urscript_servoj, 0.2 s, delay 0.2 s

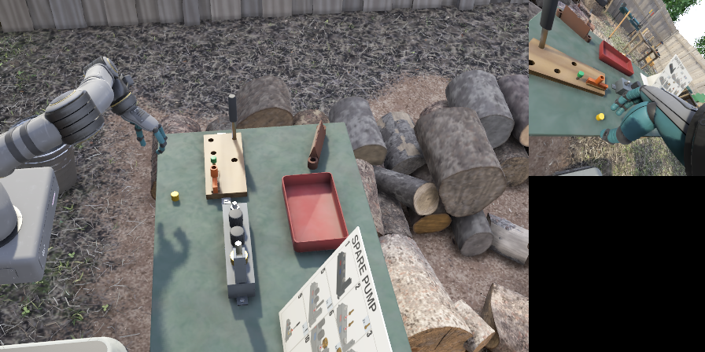R joints 5 64 74 107 84 -93 -47, 400 261 138, -1 0 -100, 83 -55 0, 37, tips 13 15 105, 20 63 105, 5 64 106. Torso joints 579. Base. Camera 568 -1003 1194, 6 73 -68, 100 -10 -1
servoj([0.0823, 1.1142, 1.2970, 1.8754, 1.4678, -1.6311, -0.8209])
rq_move(139)
set_thumb([0.013, 0.015, 0.105])
set_index([0.020, 0.063, 0.105])
set_middle([0.005, 0.064, 0.106])
set_torso([0.579])
set_base([0.000, 0.000, 0.0000])

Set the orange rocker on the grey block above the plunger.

servoj([0.2202, 1.1435, 1.2430, 1.7677, 1.3026, -1.3278, -1.2629])
set_middle([0.005, 0.064, 0.105])
